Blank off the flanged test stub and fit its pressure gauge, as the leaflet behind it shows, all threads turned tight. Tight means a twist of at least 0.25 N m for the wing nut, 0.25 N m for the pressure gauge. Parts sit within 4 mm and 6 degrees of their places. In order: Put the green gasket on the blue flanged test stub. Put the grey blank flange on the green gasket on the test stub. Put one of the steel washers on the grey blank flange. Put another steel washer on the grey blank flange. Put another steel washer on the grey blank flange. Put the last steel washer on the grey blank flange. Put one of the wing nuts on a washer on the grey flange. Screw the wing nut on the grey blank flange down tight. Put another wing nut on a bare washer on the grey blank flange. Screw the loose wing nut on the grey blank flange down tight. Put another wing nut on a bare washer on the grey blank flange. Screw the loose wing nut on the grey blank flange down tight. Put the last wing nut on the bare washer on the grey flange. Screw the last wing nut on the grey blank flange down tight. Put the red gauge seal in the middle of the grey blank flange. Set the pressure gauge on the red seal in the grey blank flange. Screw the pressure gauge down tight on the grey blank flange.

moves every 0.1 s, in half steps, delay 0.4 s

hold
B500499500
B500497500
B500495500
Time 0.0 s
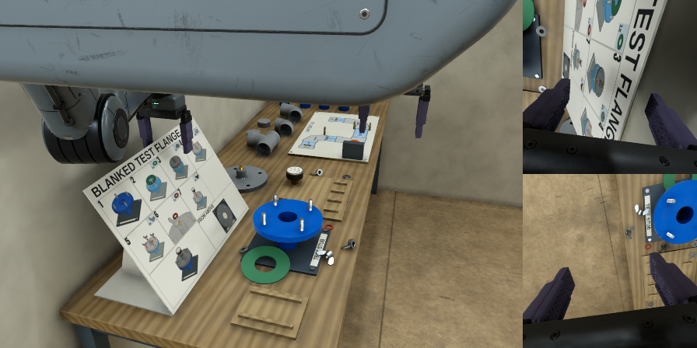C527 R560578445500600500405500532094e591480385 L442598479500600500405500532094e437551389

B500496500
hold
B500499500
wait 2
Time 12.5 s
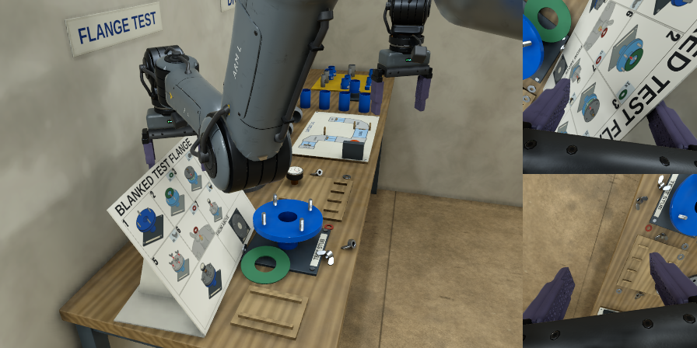C527 R573578477500600500402500482094e629480440 L453598450500600500402500483094e492551369

B503494508
B504493509
B504493510
B504492510
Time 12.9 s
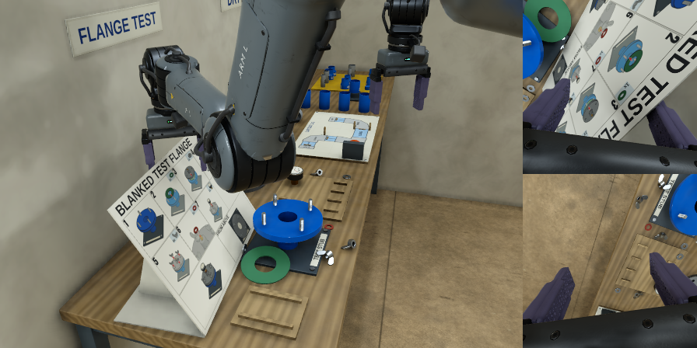C527 R572578478500600500402500481094e629480442 L453598450500600500402500481094e493551369

B504492511
B504491511
B504491512
B504491512
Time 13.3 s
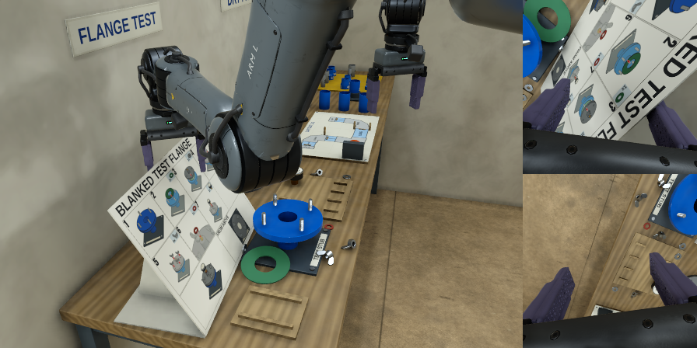C527 R571578480500600500402500478094e629480446 L452598448500600500402500479094e495551368

B504490512
B505490512
B505490512
B505491512
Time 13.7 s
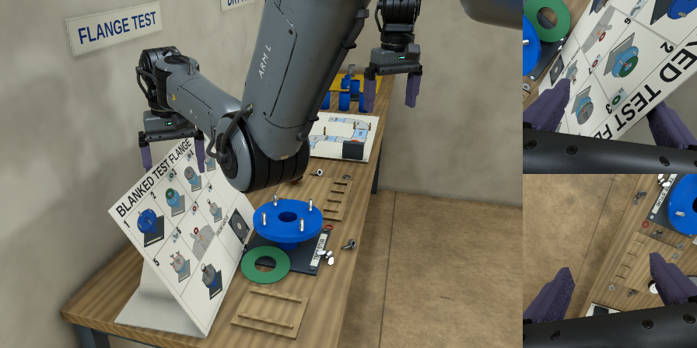C527 R570578482500600500403500475094e629480450 L452598447500600500403500476094e497551368

B504491512
B504491512
B504491512
B504491511
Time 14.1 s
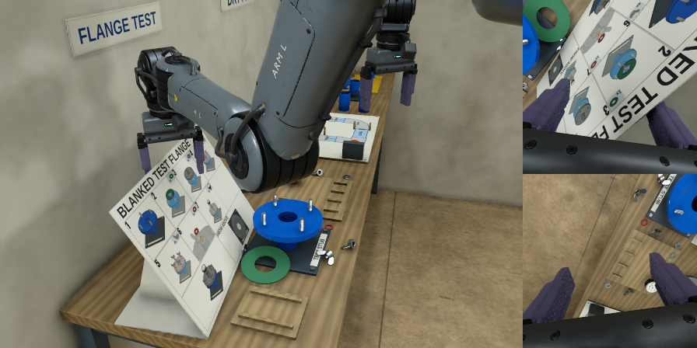C527 R568578485500600500404500472094e628480455 L452598445500600500404500472094e500551368

B504492510
B504492510
B503493509
B503494508
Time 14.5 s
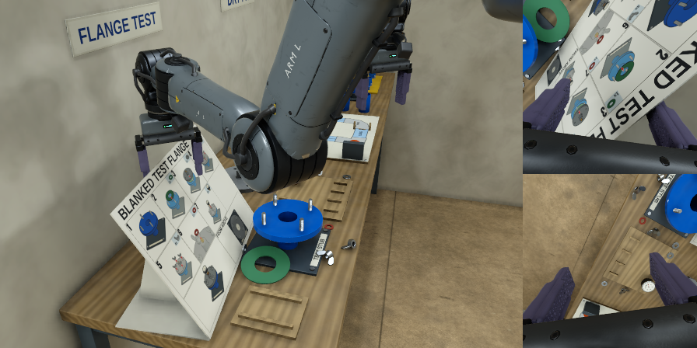C527 R566578488500600500405500468094e627480459 L451598443500600500405500468094e502551368

B503494507
B502495507
B502496506
B502497504
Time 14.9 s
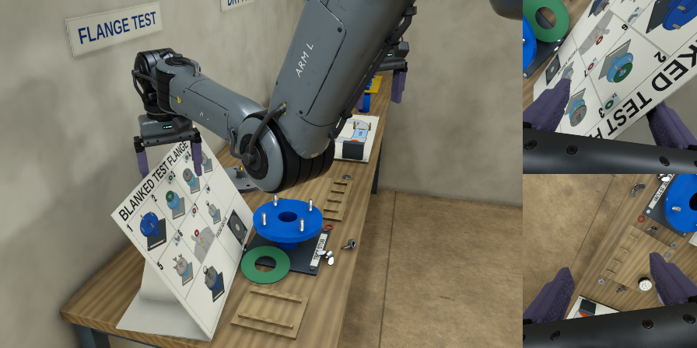C527 R565578490500600500406500465094e627480463 L451598442500600500406500465094e504551368

B501497503
B501498502
hold
B500499501
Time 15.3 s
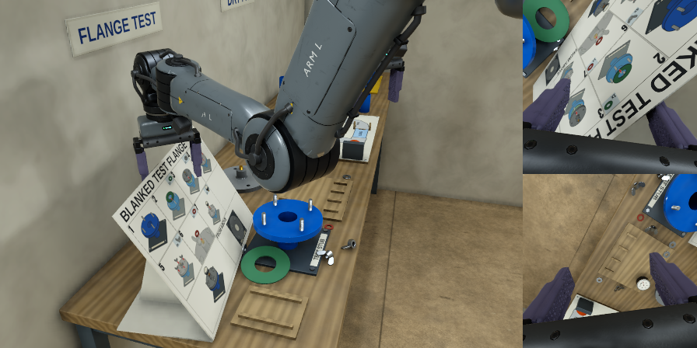C527 R563578491500600500407500463094e626480466 L451598440500600500407500463094e506551368

hold
B501498502
B502497504
B502496505
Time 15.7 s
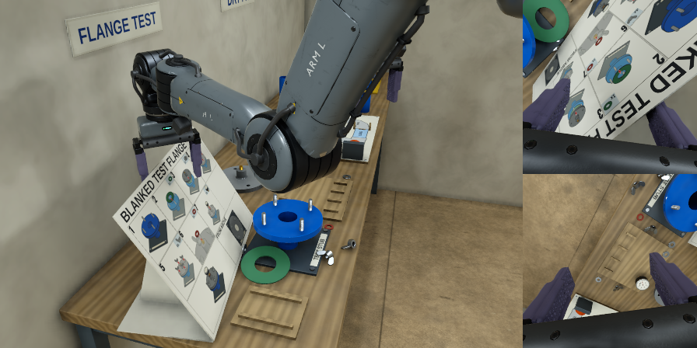C527 R563578491500600500407500462094e626480467 L451598440500600500407500463094e506551368

B502496506
B502495507
B503494508
B503493509
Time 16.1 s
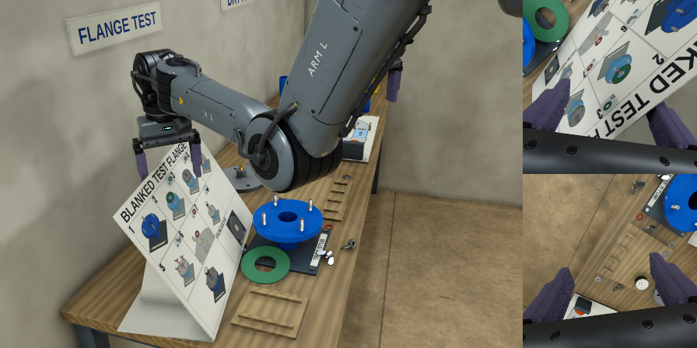C527 R563578492500600500408500462094e626480468 L451598440500600500407500462094e507551369

B504492509
B504492510
B504492511
B504491511
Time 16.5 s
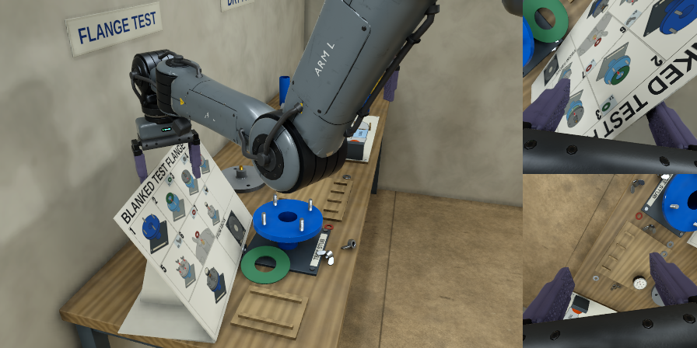C527 R561578493500600500408500460094e625480470 L451598439500600500408500460094e508551369

B504490512
B504490512
B505491512
B505491512
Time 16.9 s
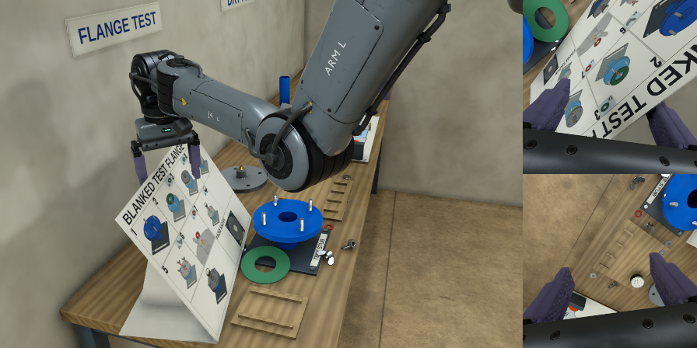C527 R560578495500600500410500457094e624480474 L451598437500600500410500457094e510551369

B504491512
B504491512
B504491512
B504491511
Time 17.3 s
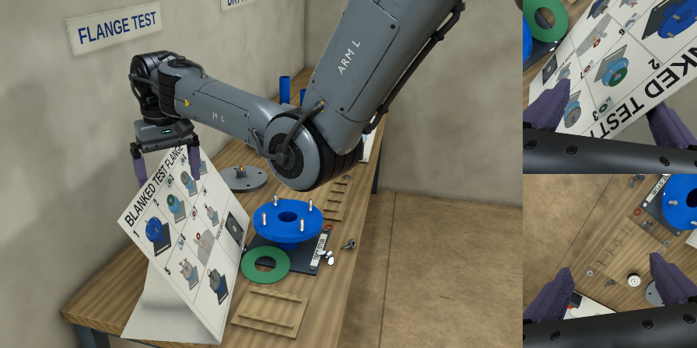C527 R558578497500600500411500454094e622480479 L451598435500600500411500454094e513551369

B504492510
B504493509
B503493509
B503494508
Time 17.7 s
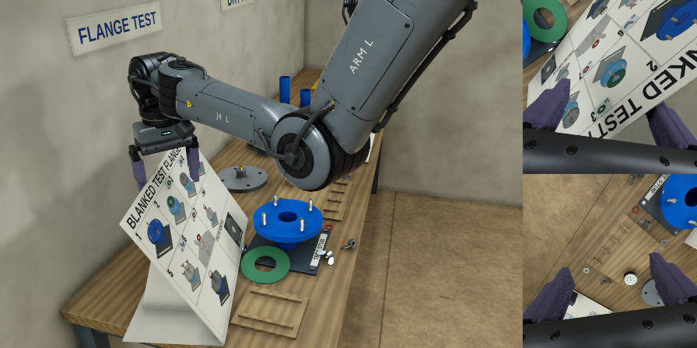C527 R555578499500600500413500451094e621480483 L451598433500600500413500451094e515551370

B503494507
B502495506
B501496504
B501498503
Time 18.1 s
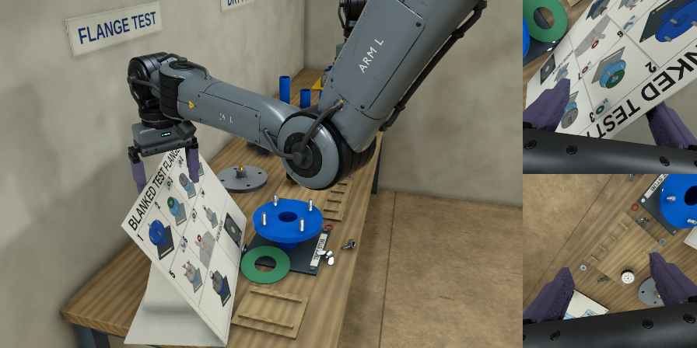C527 R553578501500600500415500448094e619480486 L451598432500600500414500448094e517551370

B501499502
hold
B500499501
B501498502
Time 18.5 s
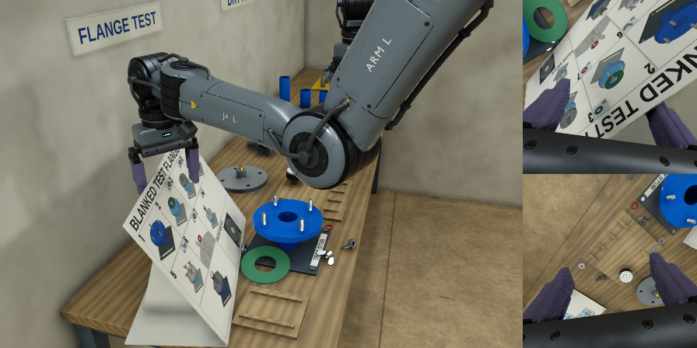C527 R552578502500600500415500447094e619480489 L451598431500600500415500447094e519551371

B501498503
B501497504
B502496505
B503495507
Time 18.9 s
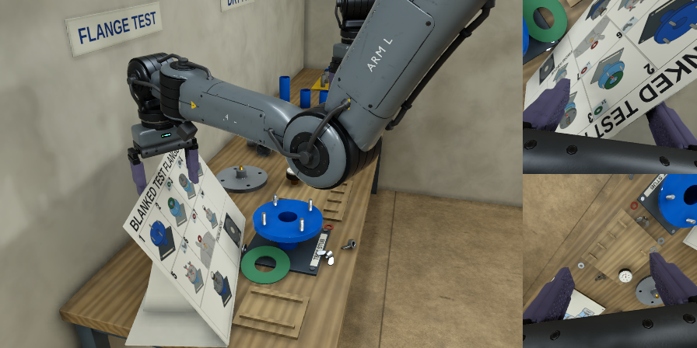C527 R552578502500600500416500446094e618480489 L451598431500600500416500446094e519551371

B503494508
B503493508
B503492509
B504492510
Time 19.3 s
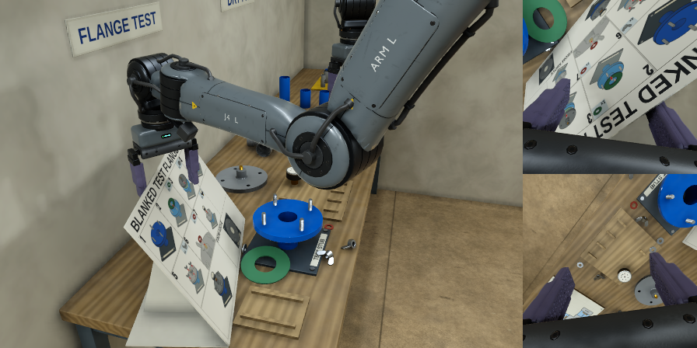C527 R551578502500600500416500445094e618480491 L451598430500600500416500445094e519551371

B504492511
B504491512
B504491512
B505490512
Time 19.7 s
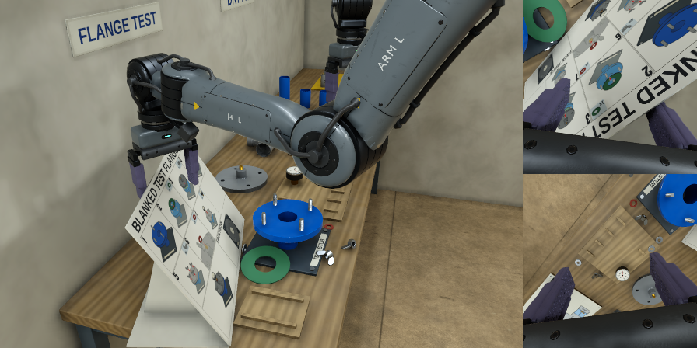C527 R550578504500600500418500443094e616480494 L452598429500600500417500444094e521551371

B505490512
B505491512
B504491512
B504491512
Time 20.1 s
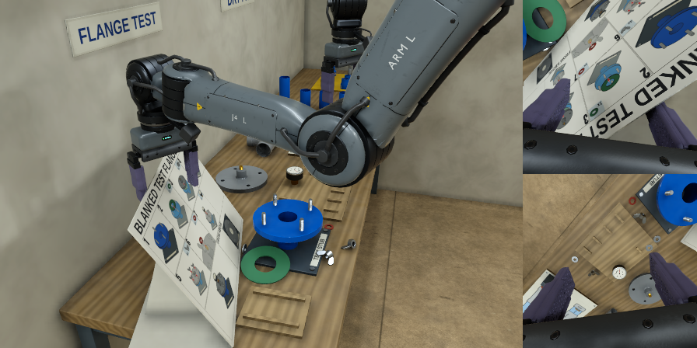C527 R547578505500600500420500440094e614480497 L452598427500600500419500441094e523551372

B504491511
B504492510
B504492510
B503493509
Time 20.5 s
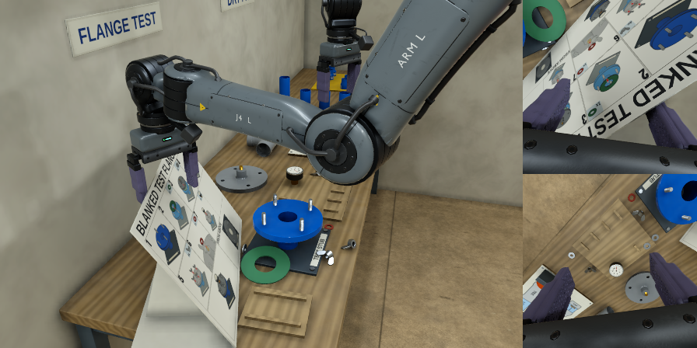C527 R544578507500600500422500437094e612480502 L452598426500600500422500437094e526551373

B503494508
B503494507
B502495506
B501496505
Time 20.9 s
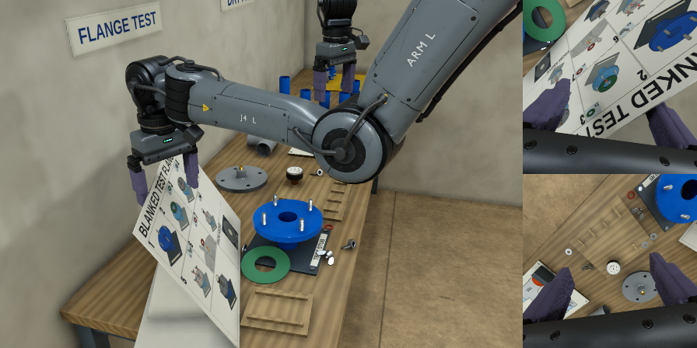C527 R542578509500600500424500435094e609480505 L452598424500600500424500435094e528551374

B501497504
hold
hold
B501499501
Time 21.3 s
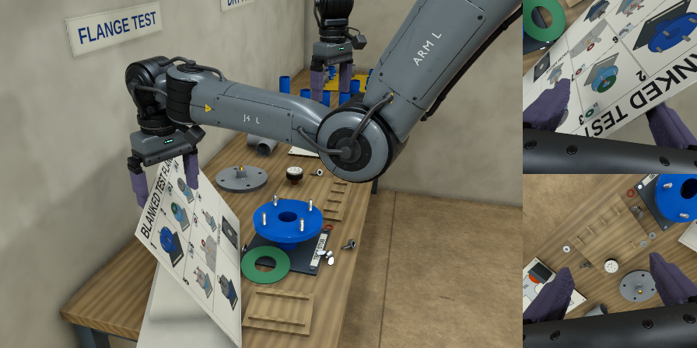C527 R541578510500600500426500433094e608480508 L453598423500600500426500433094e529551375

B501498503
B502497504
B502496505
B503494507
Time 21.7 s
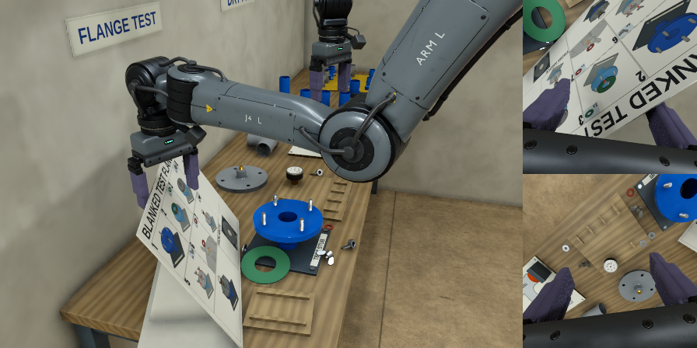C527 R540578510500600500426500433094e608480509 L453598423500600500426500433094e530551375

B503493509
B503492510
B504492511
B504491511
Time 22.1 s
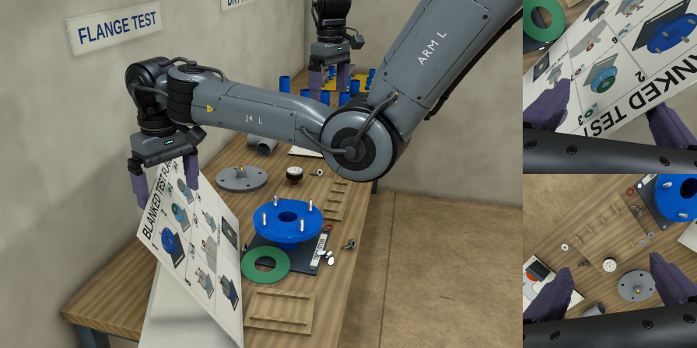C527 R539578510500600500427500432094e607480510 L453598422500600500427500432094e530551375

B504491512
B504491512
B505491511
B504491511
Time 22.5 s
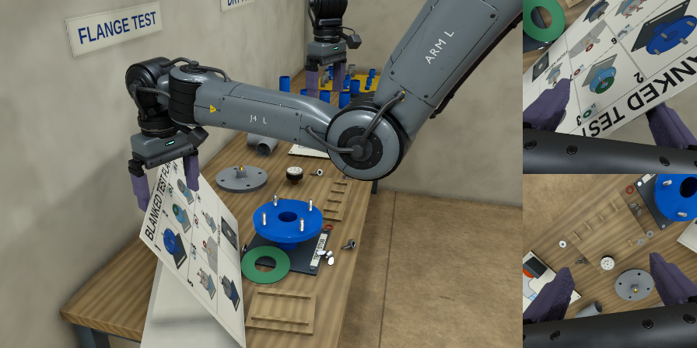C527 R537578511500600500429500430094e604480513 L454598421500600500429500430094e532551376

B504492510
B503493509
B503494508
B502495506
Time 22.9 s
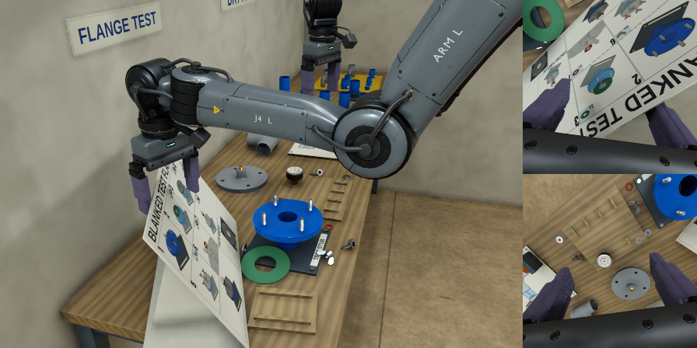C527 R534578512500600500432500427094e602480517 L454598419500600500431500427094e534551377

B502497504
B501498503
hold
hold
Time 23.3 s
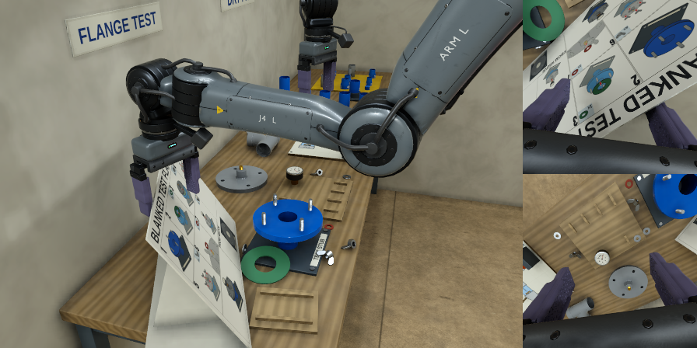C527 R532578513500600500434500425094e599480519 L455598418500600500433500425094e536551378

hold
R521502503500486500500 L500500500500500500500
R544502508500470500500
R575504518500450500500
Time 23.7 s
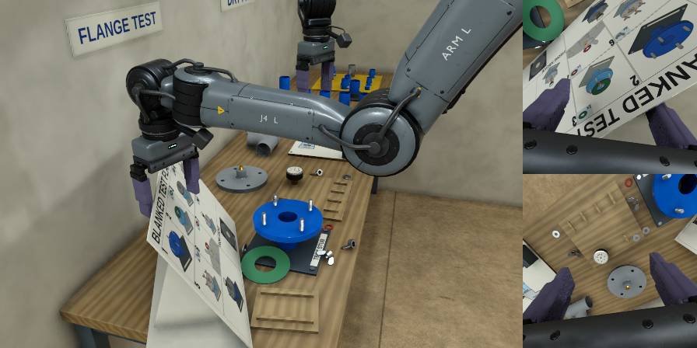C527 R531578514500600500434500424094e599480520 L455598417500600500434500425094e537551378

R600504522500430500500
R619506526500418500500e596470553
R625508525500414500500e601468546
R627508525500412498500e602470538
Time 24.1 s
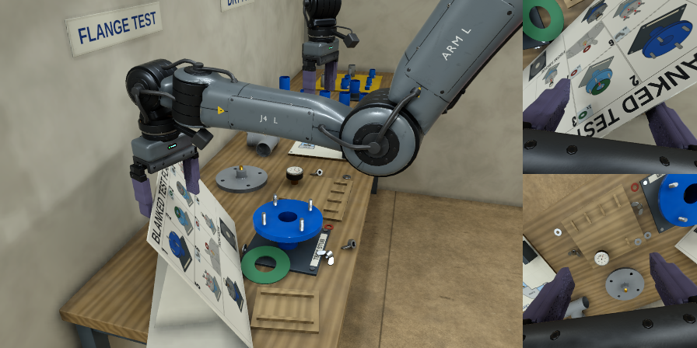C527 R536578514500600500443500418094e602479523 L455598417500600500434500425094e537550378

R627508525500410498500e605478530
R627506525498410500500e625502525
R627506525498412500500e638522517
R629508526500412498500e636522505
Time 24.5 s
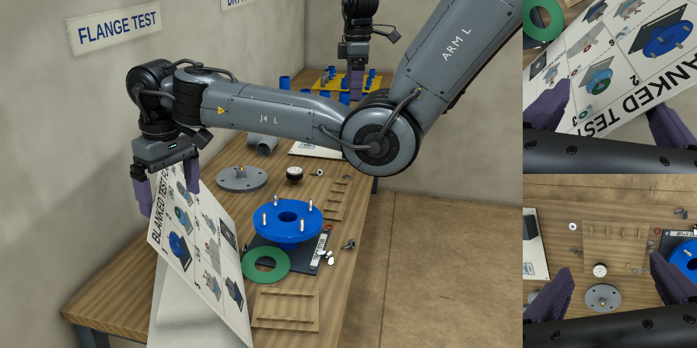C527 R560580520500600500498500400094e623473534 L455598417500600500434500425094e537550378

R625508527502412500500e632516494
R621508526502414500500e631512482
R610508521500420500500e619518471 Le500500500
R583504517500440498500e591514473
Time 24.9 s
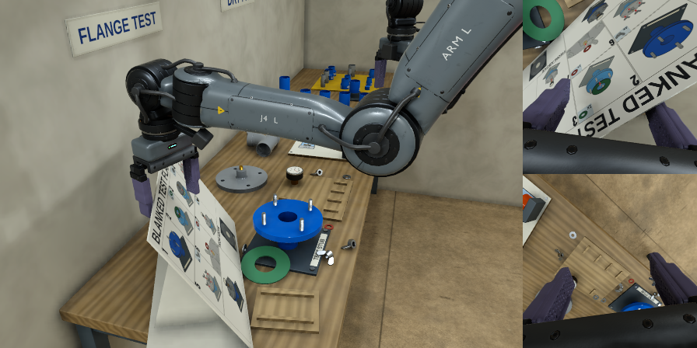C527 R588581525500600499561500421094e650473540 L455598417500600500434500425094e537551378

R554502513500462498500
R525502507500480500500
hold
hold
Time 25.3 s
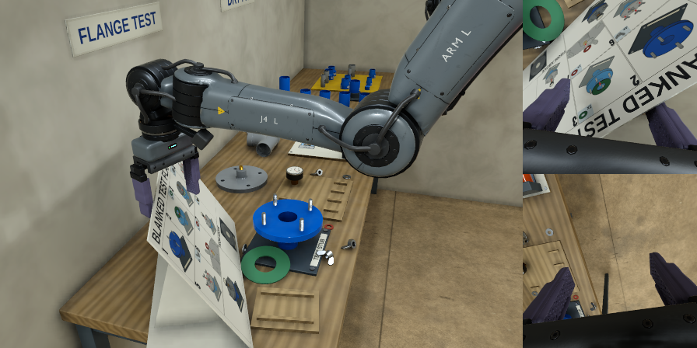C527 R614583530499600500596501473094e678477536 L455598417500600500434500425094e537551378

hold
hold
hold
L498498502500502502500
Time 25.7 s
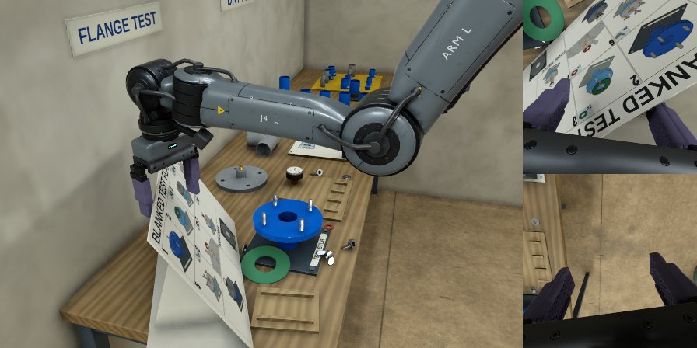C527 R622583532500600500600500491094e686477533 L455598417500600500434500425094e537550378

L493496505499506506500
L483490508495512511500
L474484514494518515500
L467478521493524521500
L465476527493532525500
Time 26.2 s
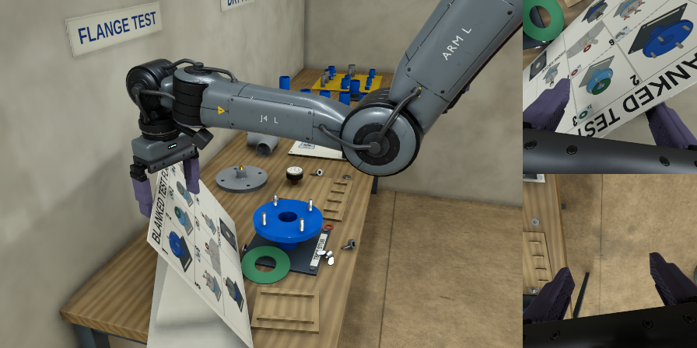C527 R622583532500600500600500491094e686477533 L455598417499600500434499425094e537550378

L465472535492538529500
L466472543488544532500
L471474553488550532500
L482478559486558532500
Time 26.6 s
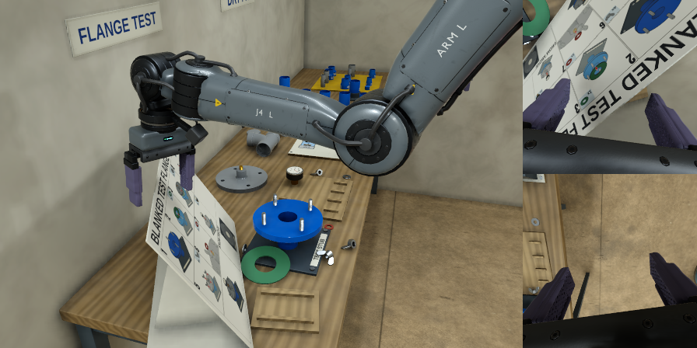C527 R622583532500600500600500491094e686477533 L449595420487599496425488435094e534549376

L497486563484562530500e466484462
L511494563484566529500e462478459
L517488566485570526500e458472459
L520468572489572526500e450460463
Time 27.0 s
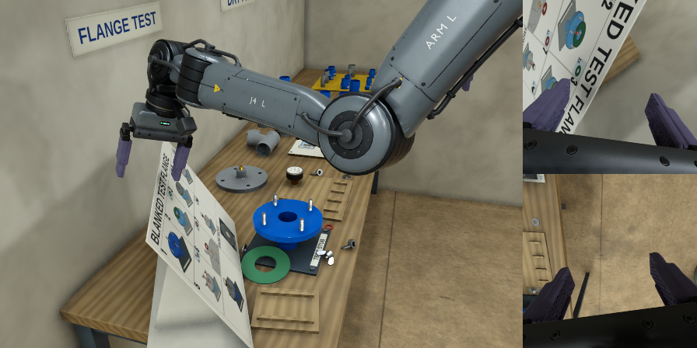C527 R622583532500600500600500491094e686477533 L443589428467594496415468459094e529547371

L519442576494572529500e436444464
L522424570496570527500e430428463
L533430548493568521500e430418461
L543450520486564516500e437414456
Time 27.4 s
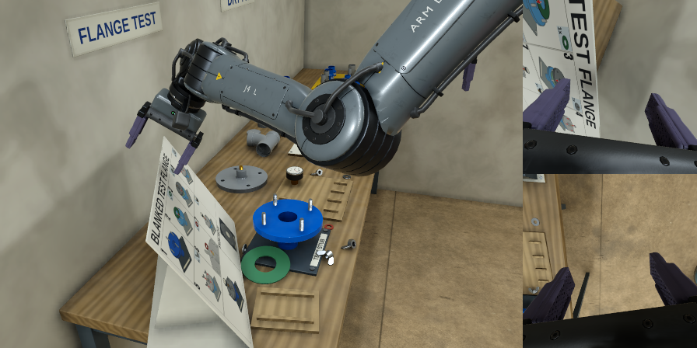C527 R622583532500600500600500491094e686477533 L444586444445583509418444513094e520543362

L552480483481558507500e447412451
L556502450475550497500e456410446
R500500500 L555520418471542492500e468414444
L554530392468534486500e480418440
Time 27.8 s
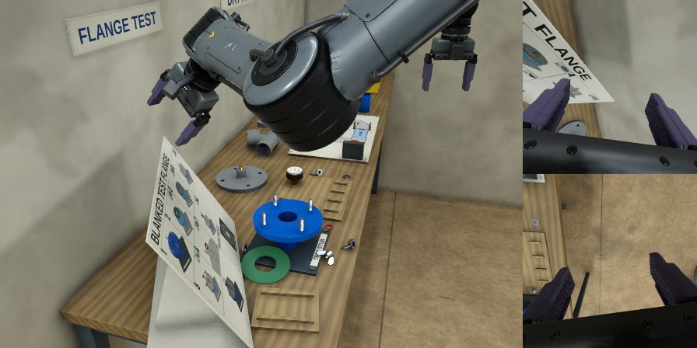C527 R622583532500600500600500491094e686477533 L448574457440573533444433549094e506528354

L553534371465526481500e489426439
L553532361465520479500e498434442
L555530357466512476500e503438447
L555524359470506474500e509446448
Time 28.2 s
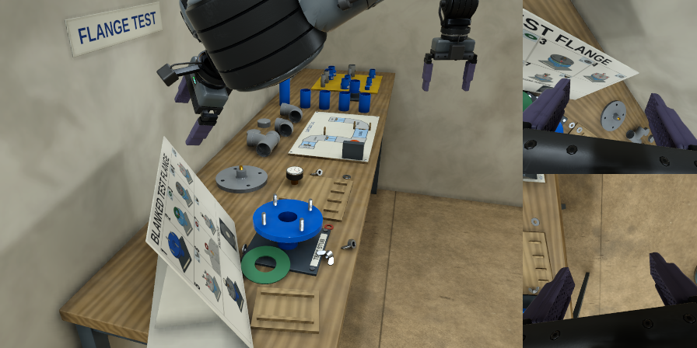C527 R622583532500600500600500491094e686478533 L461572448456579542476444579094e496509343

L552516368472502474500e513456450
L552512382475500477500e514464458
L551506400479498479500e513470466
L545502419483496482500e514480470
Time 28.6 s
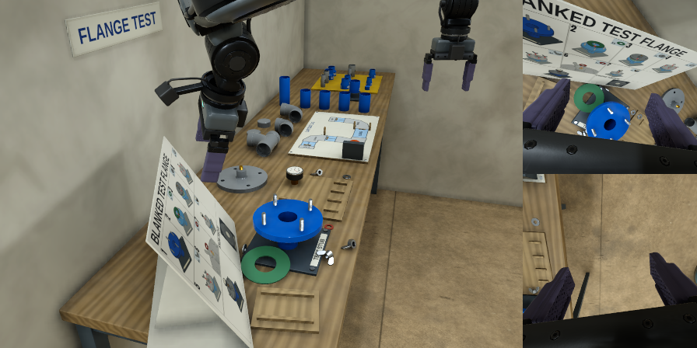C527 R622583532500600500600500491094e686477533 L473580418474593525483470594094e496494330

L536500436488496486500e513486476
L526500456490498489500
L515500478495498493500
L505500491
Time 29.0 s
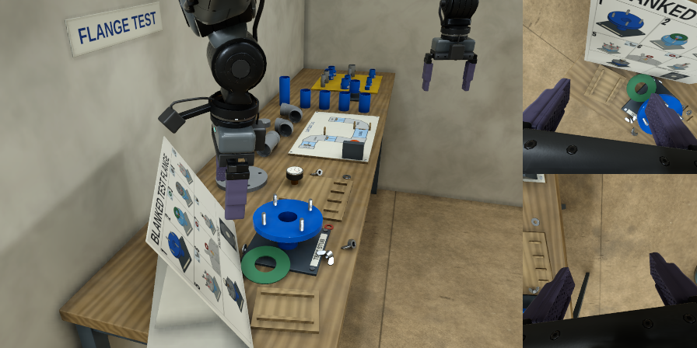C527 R622583532500600500600500491094e686477533 L484583395490599509481489597094e499486320

L500500498
hold
hold
B502499502
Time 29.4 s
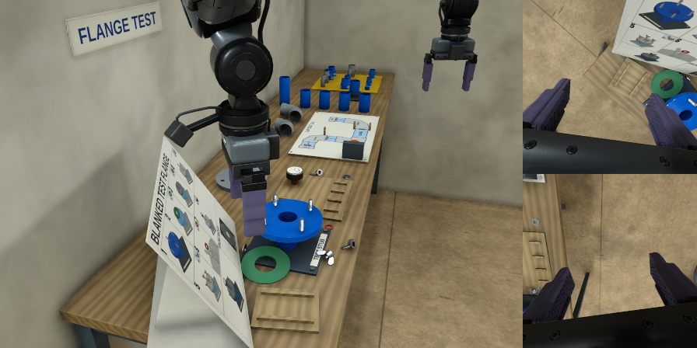C527 R622583532500600500600500491094e686477533 L491583382500600500477500597094e501484316

B510495510
B521489521
B532483532
B542478541
B549475549
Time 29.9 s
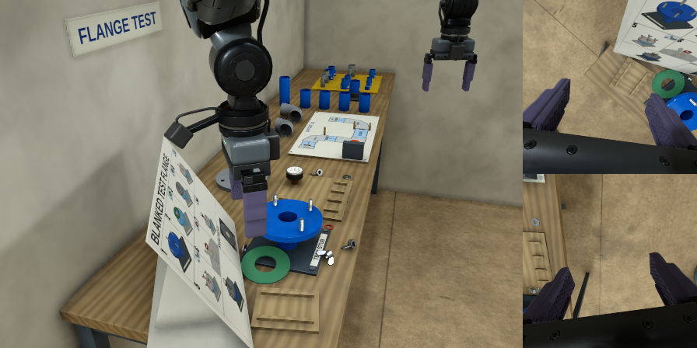C527 R622583532500600500600500491094e685477534 L491583381500600500477500597094e501484316

B554474554
B556473556
B555473554
B552475551
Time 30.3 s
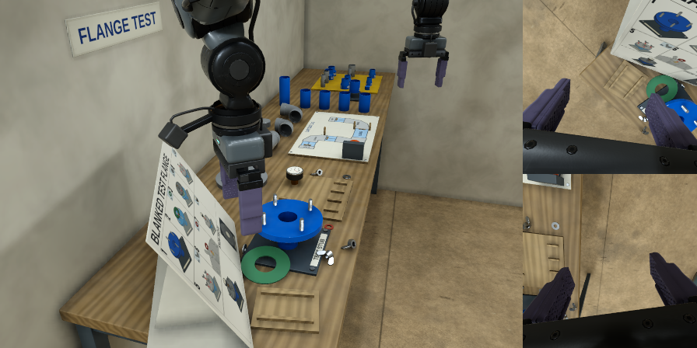C527 R604583545500600500600500500094e668477552 L488583383500600500468500595094e504484319

B546478546
B538481538
B527486528
B516492516
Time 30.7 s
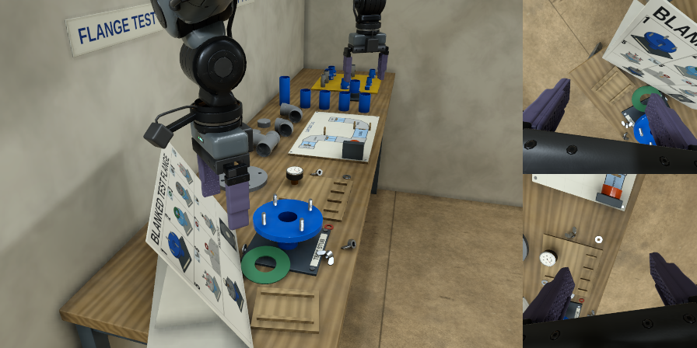C527 R569583565500600500599500517094e631477583 L481583386500600500453500588094e508484325

hold
hold
hold
hold
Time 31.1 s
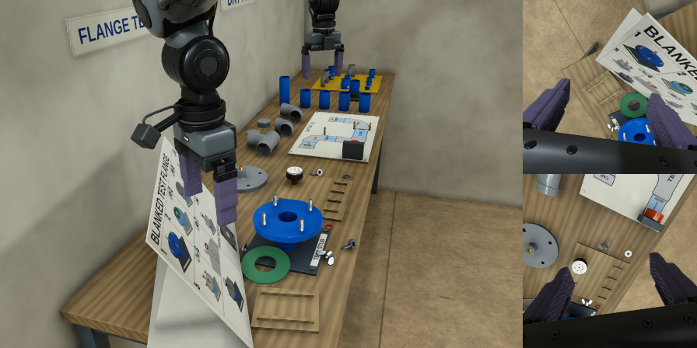C527 R544583575500600500596500528094e601477600 L477583387500600500443500583094e510484330

hold
hold
R500502500 L500502500
R500510500e500510500 L500510500e500510500
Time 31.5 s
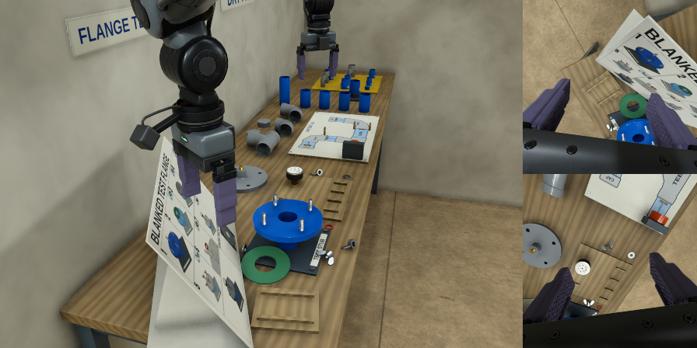C527 R541583576500600500596500529094e599477601 L476583387500600500442500582094e510484330

R500526500e500526500 L500526500e500526500
R502540500e500540500 L500540500e500540500
R500550500e498544500 L500550500e498544501
R500552500e496544499 L500552500e498544501
R500544500e498542500 L500544500e500542500
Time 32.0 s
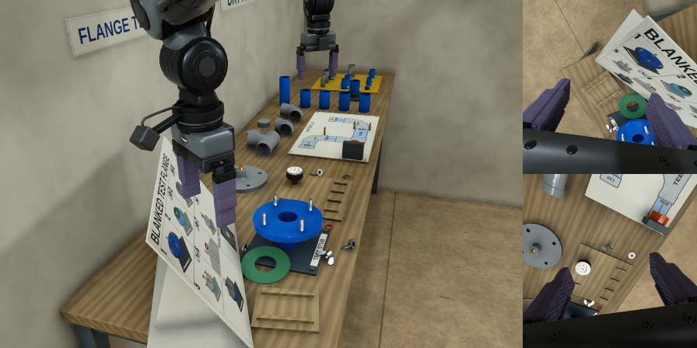C527 R540584576500600500596500529094e599478601 L476584387500600500442500582094e510484330

R500538500e500540500 L500538500e502542499
R500538500e500540500 L500538500e500540498
R498542500e500544500 L500542500e500542500
R500540500e500542500 L500540500e500540500
